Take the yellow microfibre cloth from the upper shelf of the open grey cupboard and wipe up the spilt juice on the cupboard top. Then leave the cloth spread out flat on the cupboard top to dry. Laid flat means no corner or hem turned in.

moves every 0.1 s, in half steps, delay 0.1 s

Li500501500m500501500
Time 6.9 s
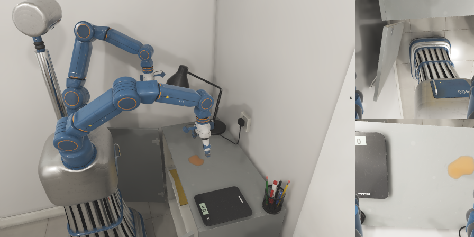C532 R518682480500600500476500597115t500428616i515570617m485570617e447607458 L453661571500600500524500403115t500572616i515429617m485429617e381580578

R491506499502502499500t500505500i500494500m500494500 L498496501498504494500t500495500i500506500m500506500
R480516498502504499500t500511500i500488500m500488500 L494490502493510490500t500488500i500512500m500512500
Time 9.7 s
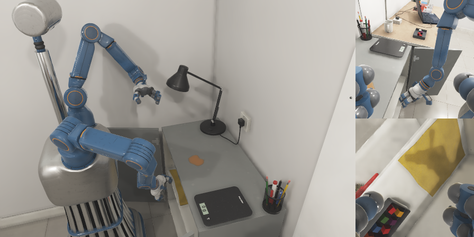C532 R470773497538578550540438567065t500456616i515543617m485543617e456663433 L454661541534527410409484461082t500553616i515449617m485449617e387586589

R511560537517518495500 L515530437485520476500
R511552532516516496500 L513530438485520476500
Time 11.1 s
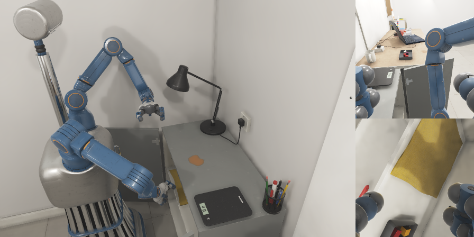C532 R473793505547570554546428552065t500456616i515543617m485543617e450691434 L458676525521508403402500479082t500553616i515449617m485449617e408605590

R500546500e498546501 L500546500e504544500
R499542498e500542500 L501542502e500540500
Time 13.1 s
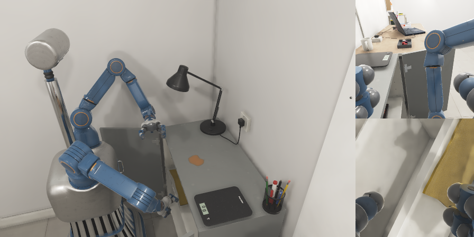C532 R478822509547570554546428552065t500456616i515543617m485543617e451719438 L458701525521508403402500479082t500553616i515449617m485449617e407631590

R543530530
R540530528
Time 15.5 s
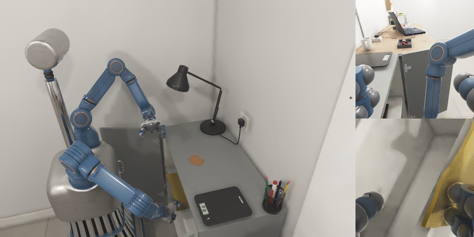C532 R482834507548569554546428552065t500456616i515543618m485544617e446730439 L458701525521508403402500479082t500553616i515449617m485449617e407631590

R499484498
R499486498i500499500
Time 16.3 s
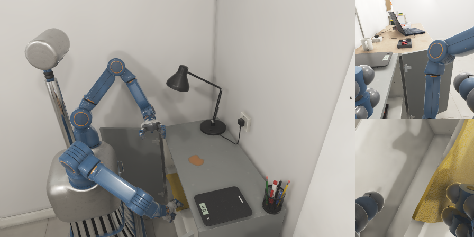C532 R482831507547570554546428552060t500457616i515540618m485540618e447727439 L458701525521508403402500479082t500553616i515449617m485449617e407631590

R508494508t500505500i500495500m500495500
R508494508t500505500i500495500m500495500
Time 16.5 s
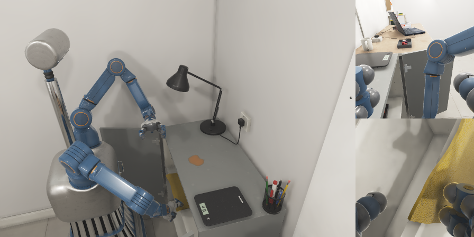C532 R483831508547570554546428552055t500460616i515538618m485538618e448726440 L458701525521508403402500479082t500553616i515449617m485449617e407631590

R506494508t500505500i500495500m500495500
R506494508t500505500i500495500m500495500
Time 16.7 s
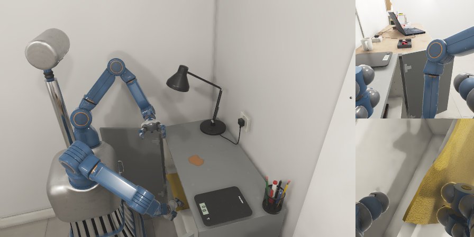C532 R484830509547570554546428552050t500463616i515535618m485535618e449726440 L458701525521508403402500479082t500553616i515449617m485449617e407631590

R506494508t500505500i500495500m500495500
R506496508t500505500i500495500m500495500
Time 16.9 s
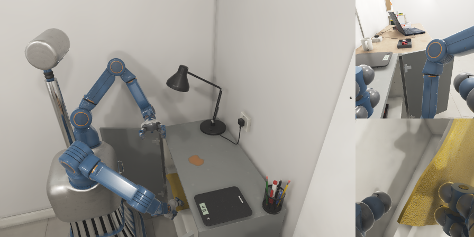C532 R485829510547570554546428552045t500465616i515533618m485532618e449726441 L458701525521508403402500479082t500553616i515449617m485449617e407631590

R508496508t500505500i500494500m500495500
R505494507t500505500i500495500m500495500
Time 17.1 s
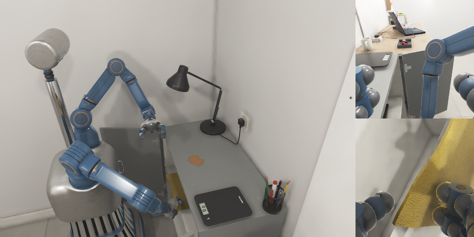C532 R485829511547570554546428552040t500468616i515530618m485530618e450725442 L458701525521508403402500479082t500553616i515449617m485449617e407631590

Rt500505500i500494500m500494500
R499496498t500505500i500494500m500494500
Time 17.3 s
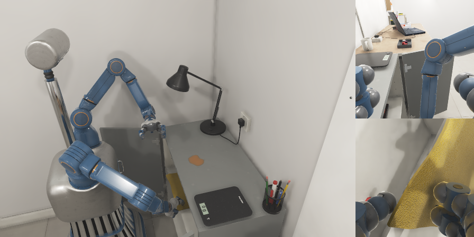C532 R486829511547570554546428552034t500471616i515527618m485527618e450725442 L458701525521508403402500479082t500553616i515449617m485449617e407631590

R496494495t500505500i500494500m500494500
R496494495t500505500i500494500m500494500
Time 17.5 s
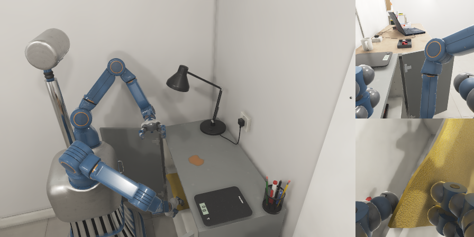C532 R485828511547570554546428552029t500473616i515524618m485524618e450724442 L458701525521508403402500479082t500553616i515449617m485449617e407631590

R497496497t500505500i500494500m500494500
R497496497t500505500i500494500m500494500
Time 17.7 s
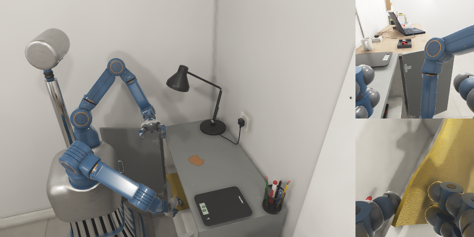C532 R485828510547570554546428552023t500476616i515521618m485521618e450724442 L458701525521508403402500479082t500553616i515449617m485449617e407631590

R497494497t500505500i500494500m500494500
R497494497t500506500i500494500m500494500
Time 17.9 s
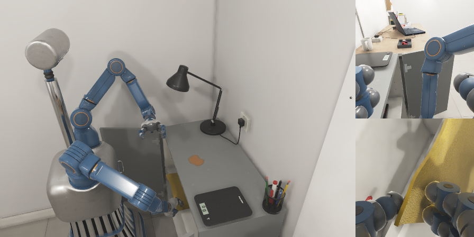C532 R485827510547570554546428552017t500479616i515519618m485518618e450723441 L458701525521508403402500479082t500553616i515449617m485449617e407631590

R497494497t500506500i500493501m500493501
R498494496t500506500i500492502m500492502
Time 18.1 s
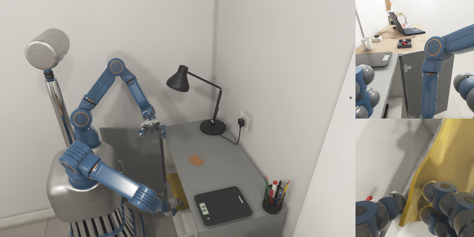C532 R484826510547570554546428552012t500482616i515516619m485516619e450723441 L458701525521508403402500479082t500553616i515449617m485449617e407631590

Rt500506500i500492501m500492501e496500491
R500496500t500506500i500492499m500492499
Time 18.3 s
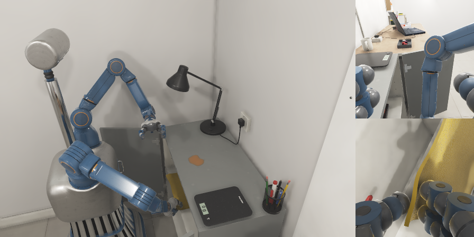C532 R484826509547570554546428552006t500485616i516513621m485513621e450723440 L458701525521508403402500479082t500553616i515449617m485449617e407631590

R501496502t500506499i500493497m500493497
R503496501t500506500i500494498
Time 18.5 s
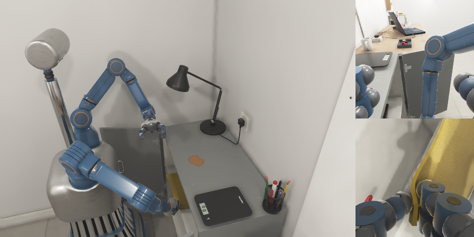C532 R484826510547570554546428552000t500488616i516509620m485509620e450722440 L458701525521508403402500479082t500553616i515449617m485449617e407631590

Rt500506499m500496498
Rt500504500m500497499
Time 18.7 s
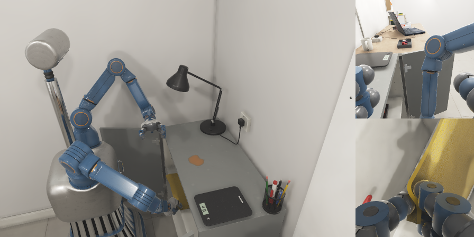C532 R485825510547570554546428552000t500489617i516509620m485509620e450722440 L458701525521508403402500479082t500553616i515449617m485449617e407631590

Rt500500499
hold
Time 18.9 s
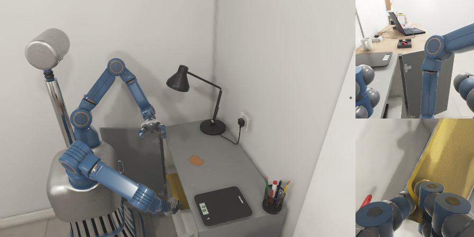C532 R485825510547570554546428552000t500490617i516509620m485509620e450722440 L458701525521508403402500479082t500553616i515449617m485449617e407631590

Rt500503498i499500500m500499500
Rt500508496i499498499m500497499
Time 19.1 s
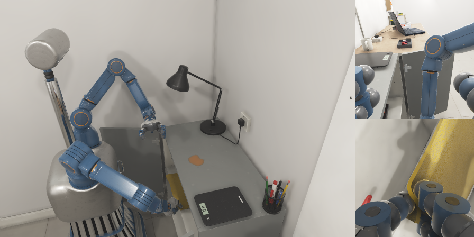C532 R485825510547570554546428552000t500488617i516508620m485508620e450722440 L458701525521508403402500479082t500553616i515449617m485449617e407631590

R499496498t500512494i499495497m500495497
R495486487502502504500t500513492i499492496m500492496
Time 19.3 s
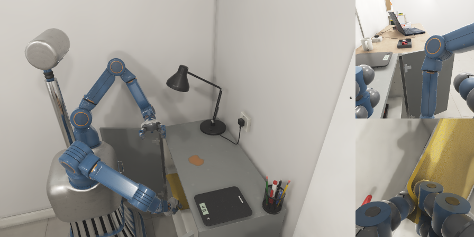C532 R484825510547570554546428552000t500490617i516508620m485509620e450722440 L458701525521508403402500479082t500553616i515449617m485449617e407631590

R491476473501506506500
R487464460501508508500
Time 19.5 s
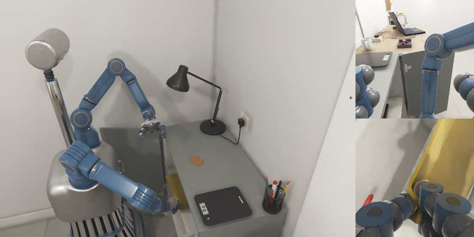C532 R483823507547571553549429551000t500491617i516508620m485509620e451719437 L458701525521508403402500479082t500553616i515449617m485449617e407631590

R483456451502508510500
R482452447503510512500
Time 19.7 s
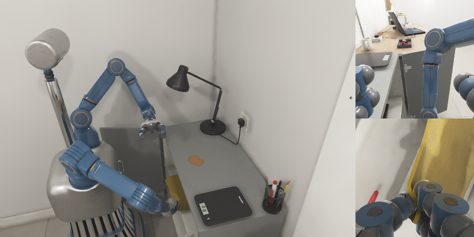C532 R482818501546572552553431549000t500491617i516508620m485509620e451713432 L458701525521508403402500479082t500553616i515449617m485449617e407631590

R482452447503510512500
R483446449501510513500
